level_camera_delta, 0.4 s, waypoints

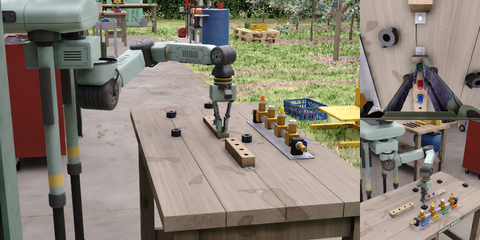R 146 475 1722, 0 100 0, -99 0 -16, 12. Base. Camera 518, 0 26 97, 100 1 0

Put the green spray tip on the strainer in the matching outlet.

R522455504500500500496 B500500500
